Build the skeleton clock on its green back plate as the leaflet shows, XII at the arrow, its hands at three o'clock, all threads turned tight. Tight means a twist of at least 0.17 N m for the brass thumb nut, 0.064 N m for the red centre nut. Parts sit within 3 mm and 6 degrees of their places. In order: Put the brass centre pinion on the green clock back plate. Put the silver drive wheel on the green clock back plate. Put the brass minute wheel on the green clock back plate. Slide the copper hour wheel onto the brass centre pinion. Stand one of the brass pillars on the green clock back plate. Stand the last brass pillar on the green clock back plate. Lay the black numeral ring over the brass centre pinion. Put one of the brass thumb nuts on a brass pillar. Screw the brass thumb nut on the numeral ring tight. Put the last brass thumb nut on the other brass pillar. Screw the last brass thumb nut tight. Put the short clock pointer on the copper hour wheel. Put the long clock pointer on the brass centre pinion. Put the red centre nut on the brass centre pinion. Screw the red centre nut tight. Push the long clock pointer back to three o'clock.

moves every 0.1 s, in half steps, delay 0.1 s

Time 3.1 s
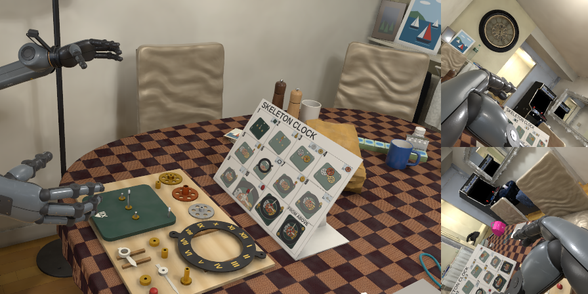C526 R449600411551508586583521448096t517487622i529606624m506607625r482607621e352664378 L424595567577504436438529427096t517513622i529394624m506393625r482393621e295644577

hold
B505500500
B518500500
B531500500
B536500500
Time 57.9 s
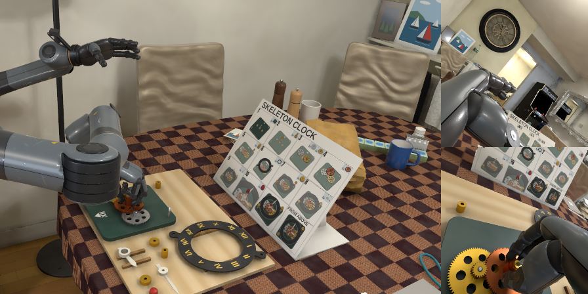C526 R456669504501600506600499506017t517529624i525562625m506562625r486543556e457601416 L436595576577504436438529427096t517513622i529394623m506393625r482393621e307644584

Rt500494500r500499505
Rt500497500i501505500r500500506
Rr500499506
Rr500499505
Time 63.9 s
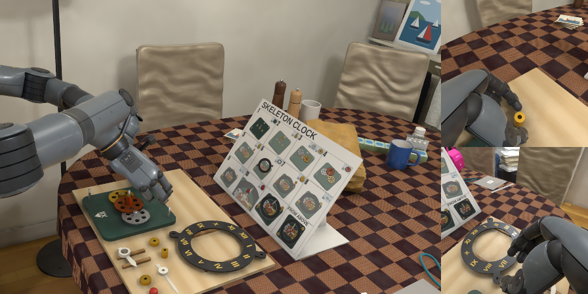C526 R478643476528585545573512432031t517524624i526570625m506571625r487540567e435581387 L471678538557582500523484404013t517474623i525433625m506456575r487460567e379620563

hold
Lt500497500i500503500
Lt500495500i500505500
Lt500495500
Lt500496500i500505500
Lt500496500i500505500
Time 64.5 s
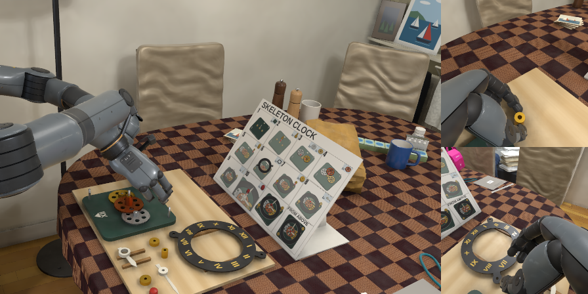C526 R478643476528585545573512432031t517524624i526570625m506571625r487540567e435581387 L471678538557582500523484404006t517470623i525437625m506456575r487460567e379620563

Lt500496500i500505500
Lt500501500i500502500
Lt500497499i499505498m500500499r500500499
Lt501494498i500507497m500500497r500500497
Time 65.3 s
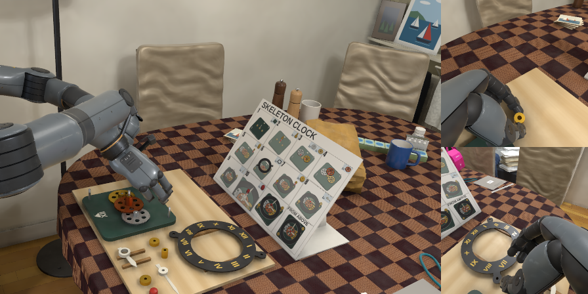C526 R478643476528585545573512432031t517524624i526570625m506571625r487540567e435581387 L471678538557582500523484404002t516467623i525441624m506456571r487460563e379620563

L500492500m500500497r500500497e504478502
L500486500e502478503
L496478498m500500497r500499498e500482504
L491470496500502500500
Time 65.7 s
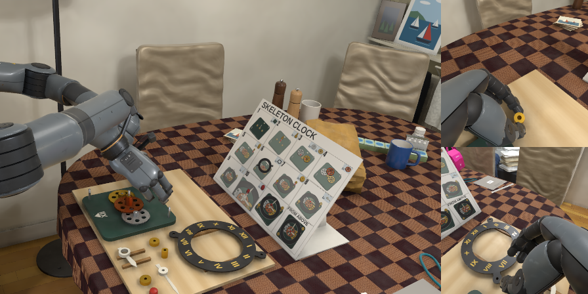C526 R478643476528585545573512432031t517524624i526570625m506571625r487540567e435581387 L471676538557582500523484404002t516467623i525441625m506456568r487459560e380617563

L477468488500510500500
L462468476500516500500
L446474467500524500500
L433480458500530500500
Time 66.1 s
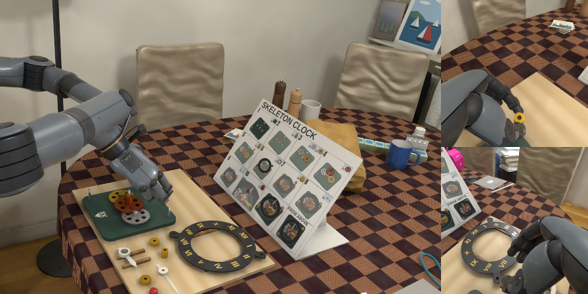C526 R478643476528585545573512432031t517524624i526570625m506571625r487540567e435581387 L465669534557582495515484402002t516467623i525441625m506456566r487459559e378613568

L426484453500532500500
L425486451500534500500
L424486450499536503500
L422486451499534503500e468494528
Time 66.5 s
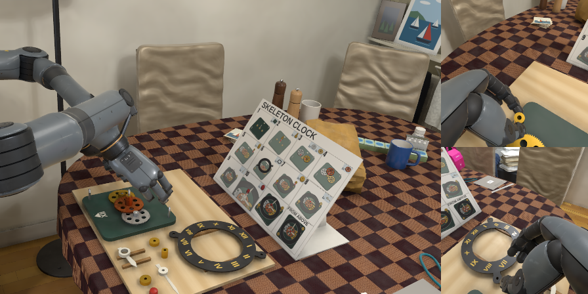C526 R478643476528585545573512432031t517524624i526570625m506571625r487540567e435581387 L449665523554582481490484402002t516467623i525441625m506456566r487459559e370609576

L425488451500534500500
L431490454500532500500
L444496463498526501500
L459502473498518501500
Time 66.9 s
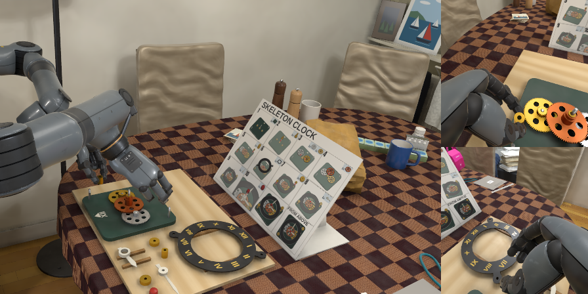C526 R478643476528585545573512432031t517524624i526570625m506571625r487540567e435581387 L433663513548582469467485407002t516467623i525441625m506456566r487459559e364607582

L476506484500512500500
L489506493501506502500
L496504498
hold
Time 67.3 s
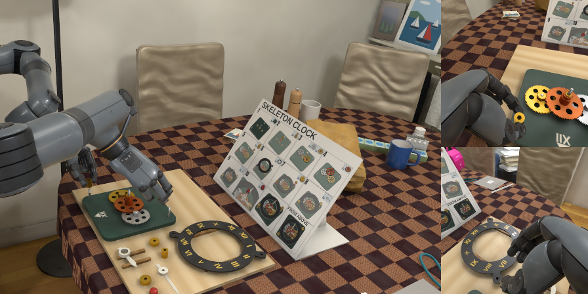C526 R478643476528585545573512432031t517524624i526570625m506571625r487540567e435581387 L429664510545582466460484410002t516467623i525441625m506456566r487459559e362607583

hold
L500502500498500501500t503494498m500499499r500499499
L503502501497500502500
L503504501495500503500
L502508499
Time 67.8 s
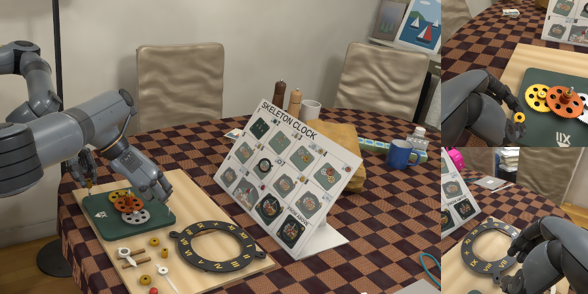C526 R478643476528585545573512432031t517524624i526570625m506571625r487540567e435581387 L429664510544582465460483410003t517467623i525441625m506455565r487458558e362607583

L502510499
L500508500
L500506500
L500504500
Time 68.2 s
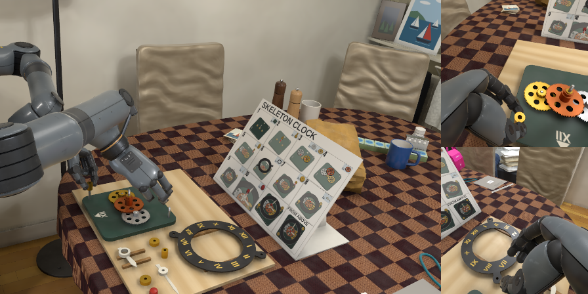C526 R478643476528585545573512432031t517524624i526570625m506571625r487540567e435581387 L429666510544582463460481410003t518467623i525441625m506455565r487458558e362609583

L500502500
hold
hold
L500504500
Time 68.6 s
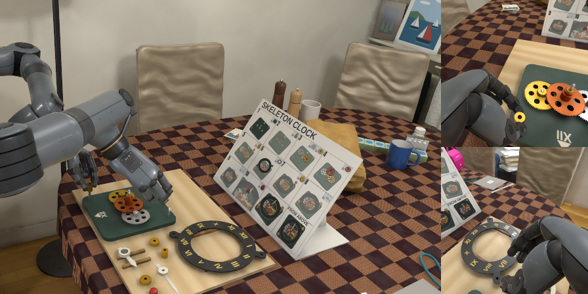C526 R478643476528585545573512432031t517524624i526570625m506571625r487540567e435581387 L429667510544582463460481410003t518467623i525441625m506455565r487458558e362609583

L500510500501500497500t500494499i499507498
L498520501502500496500
L497526499502500496500
L497526499501500495500
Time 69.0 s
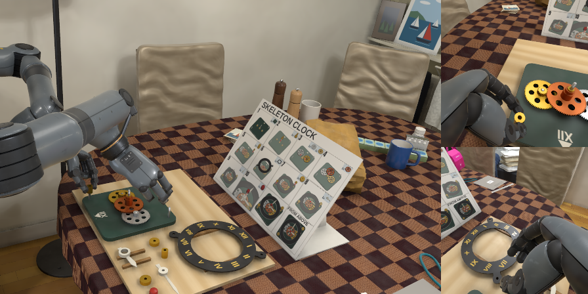C526 R478643476528585545573512432031t517524624i526570625m506571625r487540567e435581387 L429669510545582464460482410003t517468623i525442625m506455565r487458558e362610583

L497522499501500495500
L497516499
L500510500
hold
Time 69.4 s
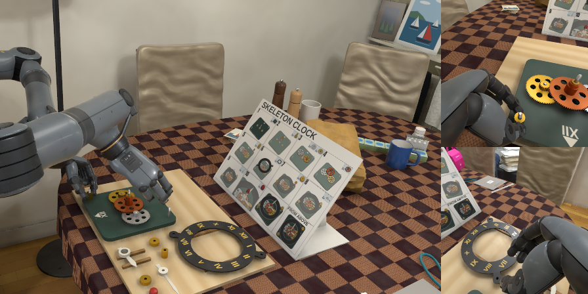C526 R478643476528585545573512432031t517524624i526570625m506571625r487540567e435581387 L429674510547581465459485410002t517467623i525441625m506455565r487458558e362613583

hold
hold
Lt501497499i500503499
L500500500t499500500i500501500
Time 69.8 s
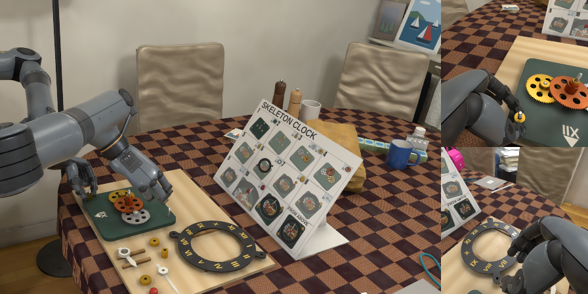C526 R478643476528585545573512432031t517524624i526570625m506571625r487540567e435581387 L429674510547581465459485410002t517467623i525441625m506455565r487458558e362613583

Lt500501500i500499500
Lt500502500i500498500
Lt500502500i500498500
Lt500503500i500497500
Lt500505500i500494500m500501504r500501503
Lm500500506r500501505
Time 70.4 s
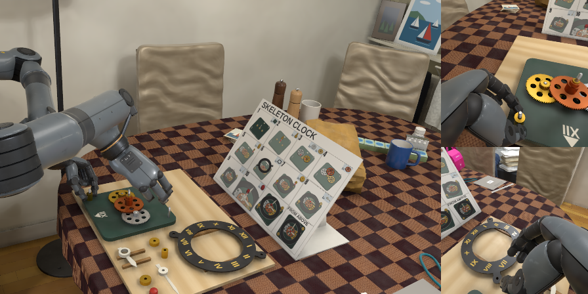C526 R478643476528585545573512432031t517524624i526570625m506571625r487540567e435581387 L429674510547581465459485410008t516471624i525438625m506455565r487458558e362613582

Lm500500506r500501505
Lm500500505r500501505
Lm500501504r500501504
L500498500
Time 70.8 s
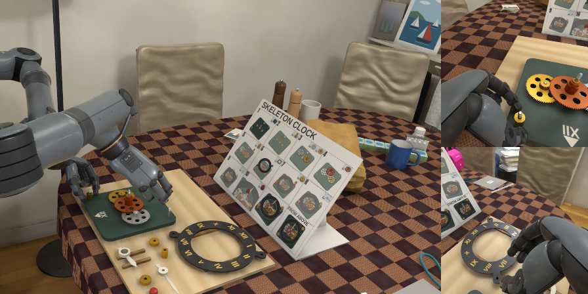C526 R478643476528585545573512432031t517524624i526570625m506571625r487540567e435581387 L429674510547581465459485410013t516474623i525433625m506456573r487459564e362613582

hold
Lr500500501
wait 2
Rt500498500i500502500m500499499
Rt500491502i501510502m500490493
Rt500479501i502523501m500478478
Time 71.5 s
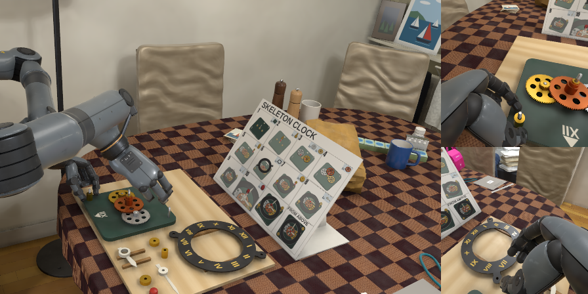C526 R478643476528585545573512432032t517523624i526572625m506570624r487540567e435581387 L429674510547581465459485410013t516474623i525433625m506457574r487460567e362613582

Rt500470499i503529499m500478464
Rt500473497i502523497m500485461
Ri501513497m500494477
Rm500497490
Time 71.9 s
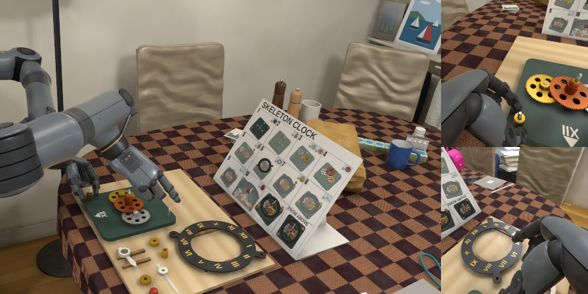C526 R478643476528585545573512432066t517492623i529603625m506545583r487540567e435581387 L429674510547581465459485410013t516474623i525433625m506457574r487460567e362613582

Rm500500495
hold
R500502500502502499500t500504501i499495501 L498496501
R501504497t500510501i499489501m500500499 L498490501
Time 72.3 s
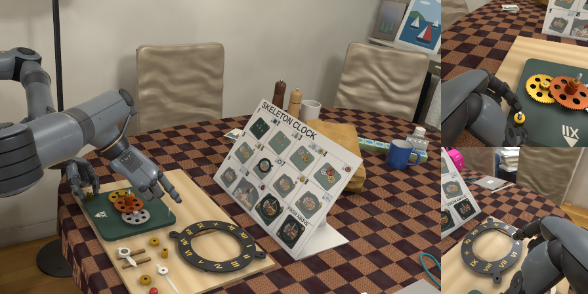C526 R478643476528585545573512432071t517488622i529605624m506544576r487540567e435581387 L429674510547581465459485410013t516474623i525433625m506457574r487460567e362613582

R500506496500502500500t500510501i499489501 L496476505502500499500
R500508496500504500500t500512500i499488500 L491460512503500501500
R501510495500506500500t500513500i499488500 L483442519504498502500
R502516492500508500500t500513500i499489500 L477426528504498502500
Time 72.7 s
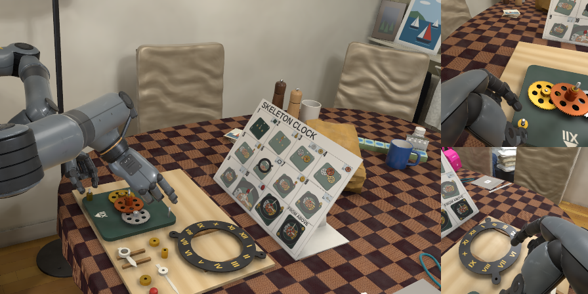C526 R478645475530584545571512430049t517501623i527590625m506544575r487540567e435581387 L427668512547581466460486410013t516474623i525433625m506457574r487460567e361609584

R501520490500508500500t500514500i499489500 L474420531504498502500
R500522488501508502500t500513500i499488500 L473422532506498503500
R501524486501510502500t500510500i499488500 L475436529506500503500
R503526482500514500500t500507500i499493500 L481452523504500502500
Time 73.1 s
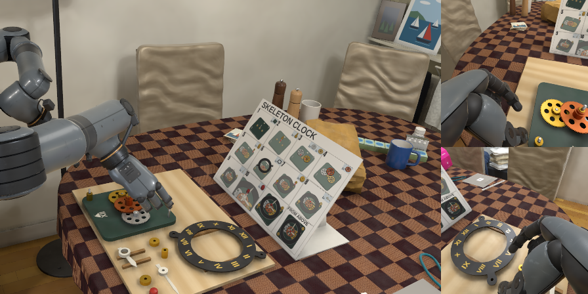C526 R479649473532584543566513426025t517518623i526575625m506544575r487540567e436582387 L422651519546583470461488409013t516474623i525433625m506457574r487460567e354599588

R503530482500514500500t500507500i499494500 L489472516
R505534481503514501500t500501500i499494499 L496490509
R503534482503514501500t501512497i499483495m500500497r500501498 L499500503501500502500
R503534482501514502500t500502500i500499500m500499500r500501500
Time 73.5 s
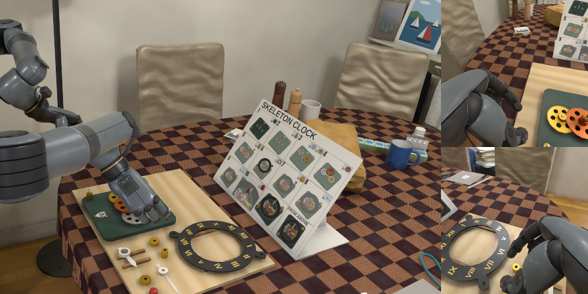C526 R480656469536584541558514420015t517524623i525566625m506544575r487540567e437584388 L420646522545584471461489408013t516474623i525433625m506457574r487460567e348594590

R503532482500514500500t501507499i500495499m500500499r500500499
R503532482500514500500t500496501i501508502m500500501r500500501
R503532485501514502500
R503530485501512502500t499496501m500500501r500500501
